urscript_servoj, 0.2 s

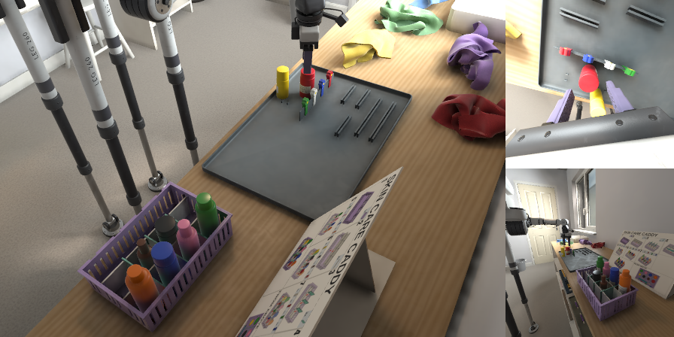R joints -92 97 90 123 84 86 -60, 591 207 897, 0 0 -100, 49 -87 0, 60. Torso joints 614. Base. Camera 1037 -719 1554, -40 56 -73, 84 54 -5
servoj([-1.6066, 1.6979, 1.5678, 2.1393, 1.4624, 1.5043, -1.0462])
rq_move(115)
set_torso([0.614])
set_base([0.000, 0.000, 0.0000])

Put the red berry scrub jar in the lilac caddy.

servoj([-1.6060, 1.6988, 1.5688, 2.1407, 1.4655, 1.5033, -1.0484])
set_base([0.000, 0.000, 0.0001])
